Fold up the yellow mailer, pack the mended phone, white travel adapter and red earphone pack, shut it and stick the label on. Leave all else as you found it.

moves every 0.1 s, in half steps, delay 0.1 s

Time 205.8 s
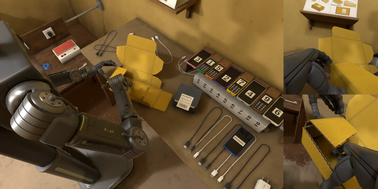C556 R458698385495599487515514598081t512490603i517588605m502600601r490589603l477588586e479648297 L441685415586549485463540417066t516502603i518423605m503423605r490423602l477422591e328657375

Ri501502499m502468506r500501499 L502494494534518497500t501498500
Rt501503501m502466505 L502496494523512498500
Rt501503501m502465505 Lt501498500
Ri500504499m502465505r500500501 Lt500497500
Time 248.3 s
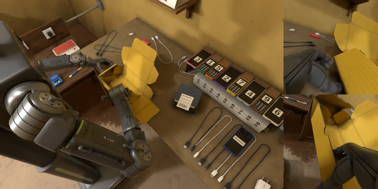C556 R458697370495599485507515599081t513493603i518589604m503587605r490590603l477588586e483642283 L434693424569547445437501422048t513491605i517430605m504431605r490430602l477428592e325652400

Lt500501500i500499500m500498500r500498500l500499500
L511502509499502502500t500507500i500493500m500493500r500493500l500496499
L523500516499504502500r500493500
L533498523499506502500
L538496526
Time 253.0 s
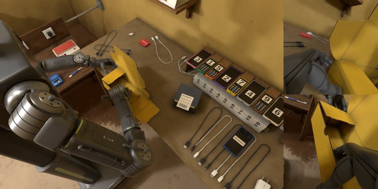C556 R458697370495599485507515599081t514493603i518589604m503586604r490590603l477588586e483642283 L441689419568541439433500425060t508497604i518424606m503424606r490425602l477425591e330654400

Lt508502500
Lt509502501
R504502501500500500500 L504502501500500500500t510502501
Lt511502501
hold
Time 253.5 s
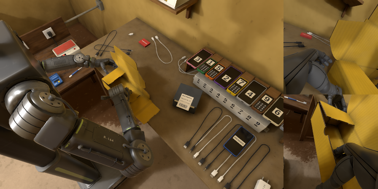C556 R458697370496599486508514599081t514493603i518589604m504589606r490590603l477588586e483642283 L441689419568541439433500426062t509498604i518423606m503423605r490423602l477424591e330655400

Rt499499500 Lt510501500
Rm501503499
Rm500499500
R495508496495500503500t500501500m500495501 L501500496t503499500
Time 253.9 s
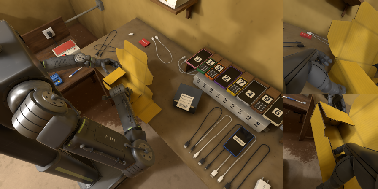C556 R459697371496599486508514599081t513492603i518589604m505603603r490590603l477588586e483642283 L442689419568541439433500426064t517500605i518423606m503423605r490423602l477424591e330655400

R495524493486500507500m500493502 L502498491500496500500t501498500
R495532491484500507500m500491502 L503498490500494500500t500498500
R496534489m501489504 L503500490t499498500
R496532489m501485505 Lt500499500
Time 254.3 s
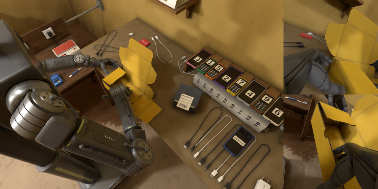C556 R459697370495599484507516598081t513493603i517589604m503603601r490590603l477588586e483642284 L442688418569541440434500425062t515498604i518423606m503423605r490423602l477424591e330654400

Rt500499501m502483506
Rt500497501m502480506 Lt500501500
R498530490484498507500t500497500m503477506r500500499
Rm503475507 Lt499500500
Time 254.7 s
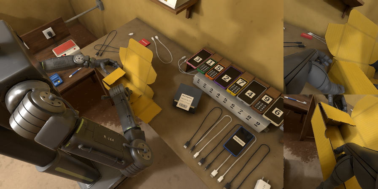C556 R458698370495599485508515599081t513490603i517589604m502603601r489590602l477588586e483642283 L441688418569541440435500424061t515497604i518423606m503423605r490423602l477424591e330654399

Ri501501500m503472507r500501500
Rm503470507 Lt498501501
R499530489m504468507
Rm504465507 L512504502500498500500
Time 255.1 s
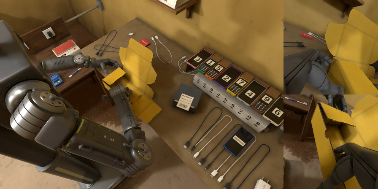C556 R458698371495599485507515599081t513489603i518589604m502602601r489590602l477588586e483642283 L442688418569541440435500424062t513498605i518423606m503423605r490423602l477424591e330654399

R496534489482500506500t499502500m504463506 L523506514500496500500
Rm504461506 L533506525t500500499
Rt499503501m504461505 L540506533
Rt499503501 L540506531500504500500t502496500
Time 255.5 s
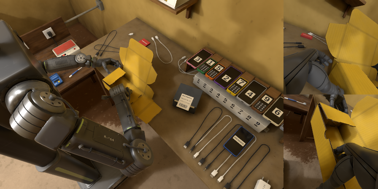C556 R458698371495599486507514599081t513490603i518589604m502600601r489591602l477588586e483642283 L445689421570540441435500424066t511502604i518423606m503423605r490423602l477424591e333656401

Rt499504501 L534506518500520500500t503495501
L529504506500534500500
Rt500503501 L523502498502544501500t503494501
Rm504462504 L515500492502542501500
